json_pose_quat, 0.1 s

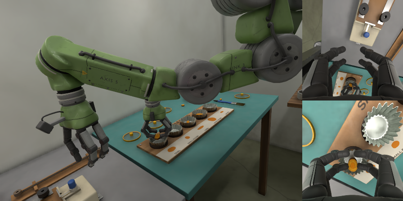R 431 203 39, 4 -5 -100, -79 -61 0, 8, tips 19 -13 128, 18 10 127, -18 18 129, -18 -18 129. L 342 516 166, 0 0 -100, 96 27 0, 34, tips 19 26 147, 18 -25 147, -18 -25 147, -18 25 146. Base. Camera -82 623 413, 74 -60 -30, -66 -74 -15
{"right": {"position": [0.431, 0.203, 0.039], "rotation": [0.012, 0.896, -0.443, 0.029], "gripper": 0.008, "thumb": [0.019, -0.013, 0.128], "index": [0.018, 0.010, 0.127], "middle": [-0.018, 0.018, 0.129], "ring": [-0.018, -0.018, 0.129]}, "left": {"position": [0.342, 0.516, 0.166], "rotation": [0.001, -0.604, -0.797, 0.000], "gripper": 0.034, "thumb": [0.019, 0.026, 0.147], "index": [0.018, -0.025, 0.147], "middle": [-0.018, -0.025, 0.147], "ring": [-0.018, 0.025, 0.146]}, "base": [0.000, 0.000, 0.000]}

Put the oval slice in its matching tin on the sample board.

{"right": {"position": [0.430, 0.202, 0.039], "gripper": 0.030, "thumb": [0.019, -0.026, 0.131], "index": [0.018, 0.025, 0.131], "middle": [-0.018, 0.026, 0.130], "ring": [-0.018, -0.026, 0.130]}, "left": {"gripper": 0.035, "ring": [-0.018, 0.025, 0.147]}}
